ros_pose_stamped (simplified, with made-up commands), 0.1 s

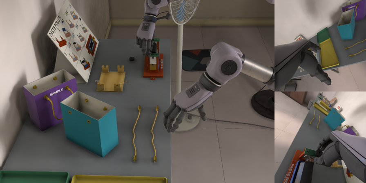R 356 -404 129, 0 -1 -100, 52 85 0, 31, tips 15 24 124, 23 70 126, 5 70 125, -11 40 66, -27 38 59. L 400 320 287, 0 0 -100, -100 0 0, 96, tips 15 12 123, 26 -105 124, 5 -106 125, -16 -106 122, -40 -102 103. Base. Camera 697 1204 1041, -14 -81 -57, -98 19 -3
right_pose: {position: {x: 0.3556, y: -0.4037, z: 0.1293}, orientation: {x: 0.269, y: 0.963, z: -0.003, w: 0.001}}
right_gripper: {position: 0.0308}
right_thumb: {thumb_x: 0.0149, thumb_y: 0.0238, thumb_z: 0.1243}
right_index: {index_x: 0.0225, index_y: 0.0697, index_z: 0.1256}
right_middle: {middle_x: 0.0050, middle_y: 0.0695, middle_z: 0.1255}
right_ring: {ring_x: -0.0113, ring_y: 0.0404, ring_z: 0.0659}
right_little: {little_x: -0.0271, little_y: 0.0377, little_z: 0.0593}
left_pose: {position: {x: 0.3999, y: 0.3204, z: 0.2868}, orientation: {x: 0.708, y: -0.706, z: 0.000, w: 0.001}}
left_gripper: {position: 0.0960}
left_thumb: {thumb_x: 0.0150, thumb_y: 0.0120, thumb_z: 0.1231}
left_index: {index_x: 0.0259, index_y: -0.1054, index_z: 0.1244}
left_middle: {middle_x: 0.0050, middle_y: -0.1062, middle_z: 0.1253}
left_ring: {ring_x: -0.0161, ring_y: -0.1063, ring_z: 0.1217}
left_little: {little_x: -0.0397, little_y: -0.1020, little_z: 0.1032}
base: {forward: 0.0000, left: 0.0000, turn_left: 0.000}

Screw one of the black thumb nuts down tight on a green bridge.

right_pose: {position: {x: 0.3557, y: -0.4036, z: 0.1294}, orientation: {x: 0.272, y: 0.962, z: -0.001, w: -0.002}}
right_gripper: {position: 0.0306}
right_thumb: {thumb_x: 0.0148, thumb_y: 0.0239, thumb_z: 0.1243}
right_index: {index_x: 0.0225, index_y: 0.0687, index_z: 0.1257}
right_middle: {middle_x: 0.0050, middle_y: 0.0686, middle_z: 0.1255}
right_ring: {ring_x: -0.0115, ring_y: 0.0403, ring_z: 0.0654}
right_little: {little_x: -0.0271, little_y: 0.0377, little_z: 0.0591}
left_pose: {position: {x: 0.4000, y: 0.3204, z: 0.2868}, orientation: {x: 0.708, y: -0.706, z: 0.000, w: 0.001}}
base: {forward: -0.0001, left: -0.0002, turn_left: 0.000}
